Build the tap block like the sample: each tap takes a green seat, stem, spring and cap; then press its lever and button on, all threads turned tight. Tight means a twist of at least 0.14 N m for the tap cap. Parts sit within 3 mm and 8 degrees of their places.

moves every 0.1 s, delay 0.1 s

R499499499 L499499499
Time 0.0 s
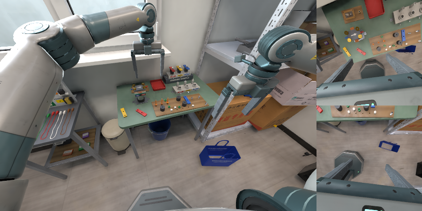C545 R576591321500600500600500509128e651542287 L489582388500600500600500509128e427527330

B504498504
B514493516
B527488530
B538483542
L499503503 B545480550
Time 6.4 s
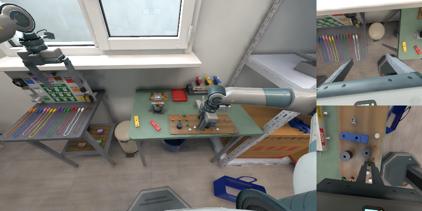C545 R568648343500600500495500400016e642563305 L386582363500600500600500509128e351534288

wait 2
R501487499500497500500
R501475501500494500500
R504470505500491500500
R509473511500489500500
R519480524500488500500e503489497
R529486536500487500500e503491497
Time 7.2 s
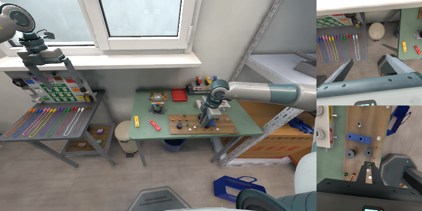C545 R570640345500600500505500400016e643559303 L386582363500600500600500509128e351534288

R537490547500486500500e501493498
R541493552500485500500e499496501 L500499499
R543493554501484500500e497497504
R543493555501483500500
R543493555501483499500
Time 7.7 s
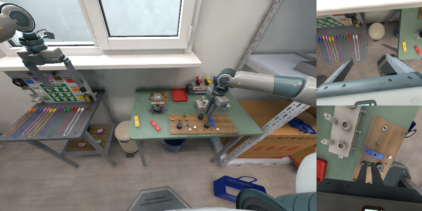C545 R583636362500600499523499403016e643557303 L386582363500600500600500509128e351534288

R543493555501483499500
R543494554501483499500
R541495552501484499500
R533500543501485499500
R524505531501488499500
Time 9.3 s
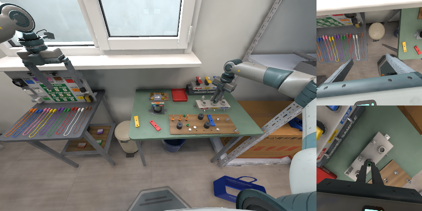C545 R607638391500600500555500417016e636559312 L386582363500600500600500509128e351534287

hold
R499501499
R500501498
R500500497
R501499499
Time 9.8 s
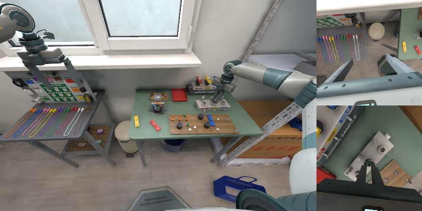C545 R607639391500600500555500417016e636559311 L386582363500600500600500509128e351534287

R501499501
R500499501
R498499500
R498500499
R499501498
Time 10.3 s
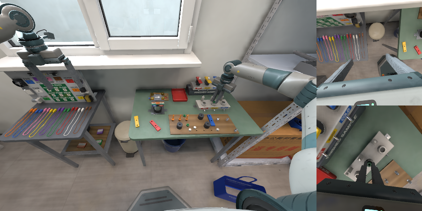C545 R607639392500600500555500417016e636559312 L386582363500600500600500509128e351534287

hold
R501500498
hold
hold
hold
hold
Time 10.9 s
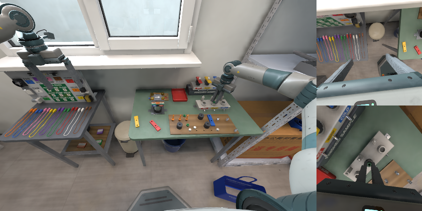C545 R607639391500600500555500417016e636559312 L386582363500600500600500509128e351534287

R500500499500500500509
hold
hold
hold
R498498499
R493492497500497500500
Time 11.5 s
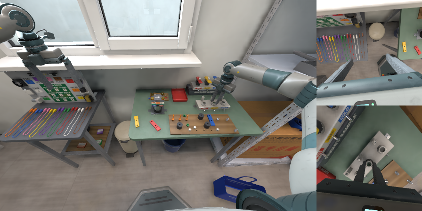C545 R607639391500600500555500417025e636560312 L386582363500600500600500509128e351534287

R485487493500494500500
R469488486500491500500e498492503
R455494480500489500500
R444499475500488500500
R439502473500487500500
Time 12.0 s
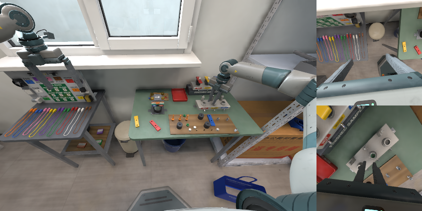C545 R594637386500600500565500424025e635557312 L386582363500600500600500509128e351534287

R438502472500487500500
R437503472500487500500
R437503472500487501500e481500518
R438503472500487501500
R438503472499487501500
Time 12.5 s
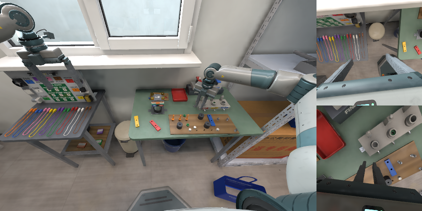C545 R571638377501600501576500436025e631558317 L386582363500600500600500509128e351534287

R440503473499487500500
R449503477499489500500
R461502482500492500500
R477501488
R490500494500498501500
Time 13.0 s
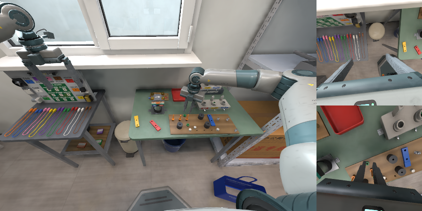C545 R550639369501600500585499448025e622558324 L386582363500600500600500509128e351534287

hold
R500499499
hold
hold
R500509499
R500518499
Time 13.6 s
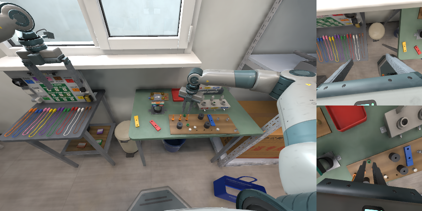C545 R548639368500600500586500449025e621558325 L386582363500600500600500509128e351534287

R500525499
R500523499
R500516499
hold
hold
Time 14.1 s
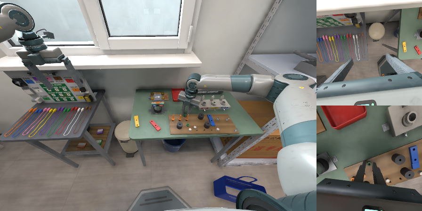C545 R548647368500600500586500449025e620563326 L386582363500600500600500509128e351534287

R500500499500500500489
hold
hold
hold
R501500499500500500497
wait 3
R505490502
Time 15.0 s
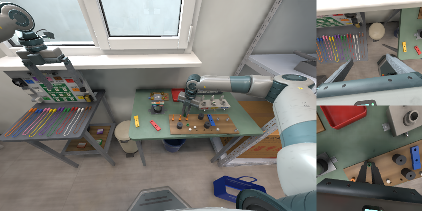C545 R548648368500600500586500449016e620563326 L386582363500600500600500509128e351534287

R511481505
R524475514e511484493
R537477522
R548481528
R554484531
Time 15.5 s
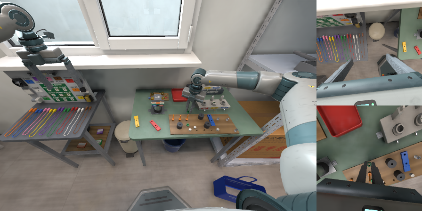C545 R558641374500600500586500449016e625559322 L386582363500600500600500509128e351534287

R556484532
R556485533
R555485532
R552487530
R541494524
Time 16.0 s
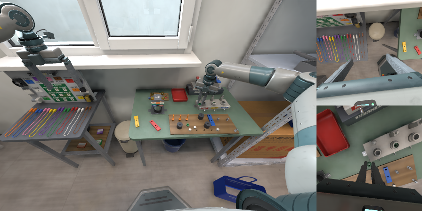C545 R581635387500600499586500449016e630557318 L386582363500600500600500509128e351534287

R529501516
R516507508
R507508503
hold
hold
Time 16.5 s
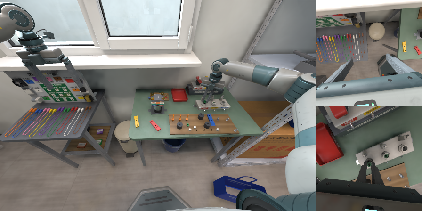C545 R588637391500600499586500449016e630558317 L386582363500600500600500509128e351534287

hold
hold
R500501499
R500502499
R500503499
hold
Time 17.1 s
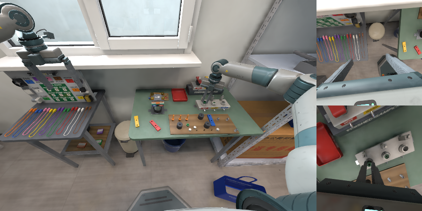C545 R588638391500600500586500449016e630558317 L386582363500600500600500509128e351534287

R501501498
hold
R501499499
R500499501
R499499500
R497499499
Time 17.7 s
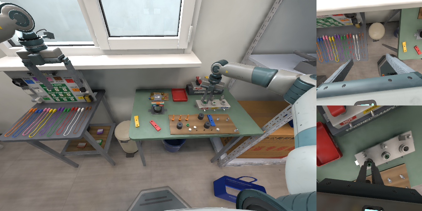C545 R589638391500600500586500449016e630559317 L386582363500600500600500509128e351534287

R499500498
hold
R501501498
R501500499
hold
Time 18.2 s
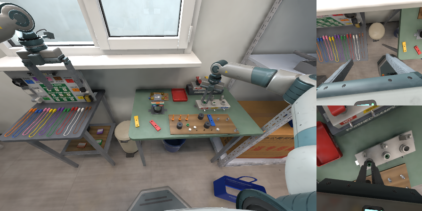C545 R588639391500600500586500449016e630559317 L386582363500600500600500509128e351534287

hold
hold
hold
R500500499500500500509
hold
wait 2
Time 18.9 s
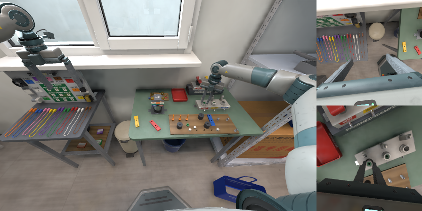C545 R588639391500600500586500449025e630559317 L386582363500600500600500509128e351534287

R499497499
R497487496e500491501
R492476490
R480472476
R468476462
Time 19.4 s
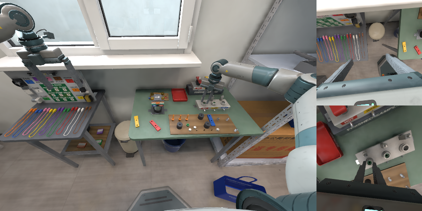C545 R587636390500600500586500449025e631557317 L386582363500600500600500509128e351534287

R458483451
R453488445
R452491443
R451492442
R452494443e494496506
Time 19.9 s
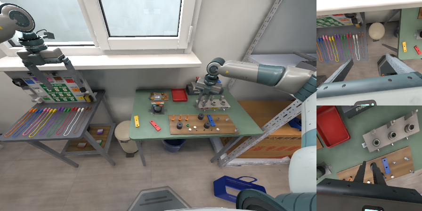C545 R571629373501600500586500449025e633554314 L386582363500600500600500509128e351534287

R454497445e489497510
R460509452e488501511
R467522461
R477531472
R486532482
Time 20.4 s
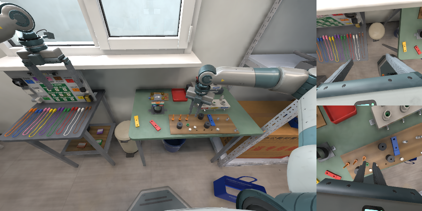C545 R553630353501600500586500449025e630553318 L386581363500600500600500509128e351534288

R493523490
R497512495
hold
hold
hold
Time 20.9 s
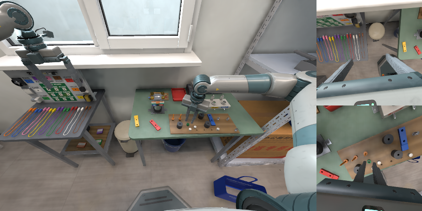C545 R550638349500600500586500449025e628557320 L386581363500600500600500509128e351534288

R501509499
R501519499
R501525499
R500524499
R500516499
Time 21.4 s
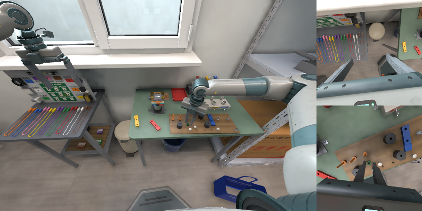C545 R550645349500600499586499449025e628561320 L386581363500600500600500509128e351534288

hold
hold
R500500499501500500489
hold
hold
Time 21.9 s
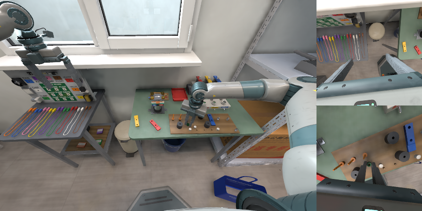C545 R549647349500600500586500449017e627562320 L386581363500600500600500509128e351534288

hold
hold
R500499499500500500496
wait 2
R505489503
R513479507
R528474516
R543477524
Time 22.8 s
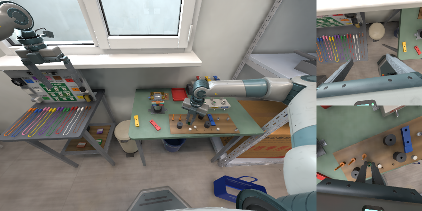C545 R552643350500600500586500449017e629561319 L386581363500600500600500509128e352534287

R554481531e525489477
R559485534e522491477
R561488535e520494479
R561491536e516495482
R562492536
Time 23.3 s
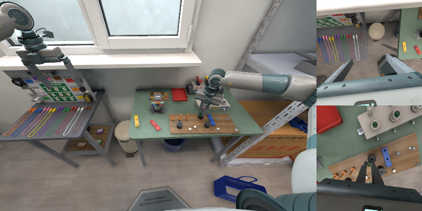C545 R573637362500600500586500449017e638556310 L386581363500600500600500509128e351534288

R562493536
R562493536
R562493536
R562493536
R562494536
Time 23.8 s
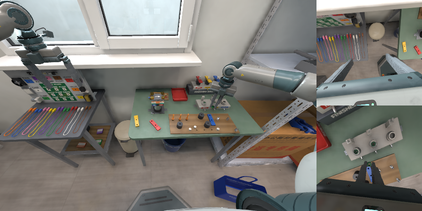C545 R599634377499600499586500449017e642556304 L386580363500600500600500509128e351534288

R561494535
R558495534
R548500528e489500513 Le502499503
R535505520
R520509511
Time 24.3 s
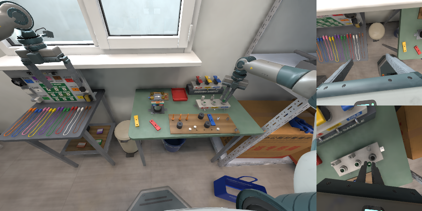C545 R622633389499600499586500449017e641556306 L386580363500600500600500509128e351534287

R509509505
hold
hold
hold
hold
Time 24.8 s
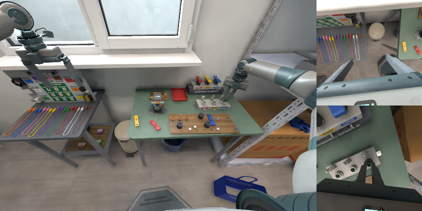C545 R626636392500600500586500449017e639557308 L386580363500600500600500509128e351534287

R499501499
R499503500
R499504500
R500503499
hold
R501500497
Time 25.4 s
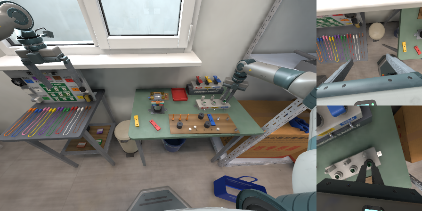C545 R626637392500600500586500449017e639558308 L386581363500600500600500509128e351534287

R501499499
R500499501
R499499501
R498499500
R498500499
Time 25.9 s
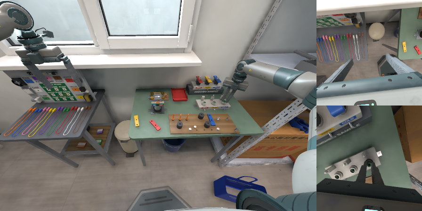C545 R626638392500600500586500449017e639558308 L386580363500600500600500509128e351534287

R500500498
R501500498
hold
hold
hold
R500500499
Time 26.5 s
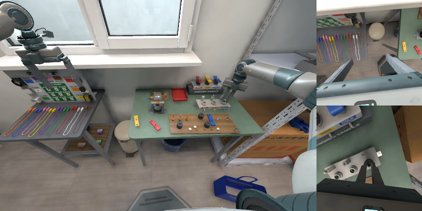C545 R626638392500600500586500449017e639558308 L386581363500600500600500509128e351534287

R499500499500500500510
R499500499500500500508
hold
hold
R499497499
R495489497
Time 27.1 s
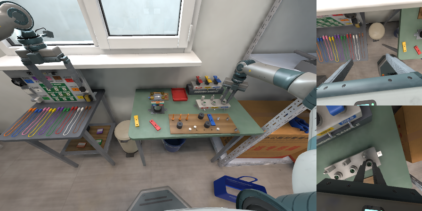C545 R626638392500600500586500449025e639558308 L386580363500600500600500509128e351534287

R489480494
R474479487
R460482480500500500497
R448489475
R442492472
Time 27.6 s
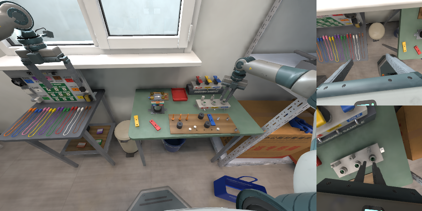C545 R619633389500600500586500449022e640556306 L386580363500600500600500509128e351534287

R438494471e497495503
R437494470e494495507
R437495470e492495509
R437496469499500501497e490497511
R438496469e486496515
